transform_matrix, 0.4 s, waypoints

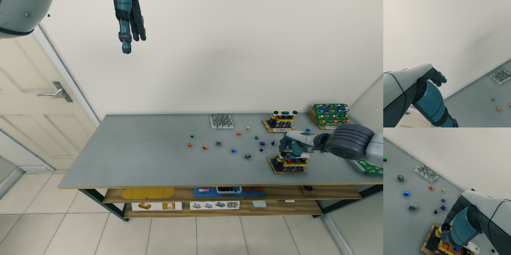R 554 -445 115, 0 0 -100, 100 1 0, 9, tips 21 38 154, 24 79 155, 9 55 87. L 656 159 553, 0 0 -100, -100 0 0, 119, tips 21 14 152, 30 -130 154, 6 -130 154. Base. Camera 186 -2 649, 72 -1 -70, -2 -100 0
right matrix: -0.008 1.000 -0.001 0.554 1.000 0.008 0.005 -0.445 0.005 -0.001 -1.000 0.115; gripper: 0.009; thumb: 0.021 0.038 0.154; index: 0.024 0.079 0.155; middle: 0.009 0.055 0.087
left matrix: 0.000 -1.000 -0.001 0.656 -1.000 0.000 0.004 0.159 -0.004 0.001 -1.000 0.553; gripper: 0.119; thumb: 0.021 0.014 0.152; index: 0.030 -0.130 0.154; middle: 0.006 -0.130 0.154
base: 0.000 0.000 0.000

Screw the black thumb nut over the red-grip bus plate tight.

right matrix: -0.007 1.000 -0.002 0.554 1.000 0.007 0.005 -0.444 0.005 -0.002 -1.000 0.115; gripper: 0.015; thumb: 0.017 0.034 0.154; index: 0.027 0.084 0.155; middle: 0.009 0.055 0.088
left matrix: 0.000 -1.000 -0.001 0.655 -1.000 0.000 0.004 0.159 -0.004 0.001 -1.000 0.553
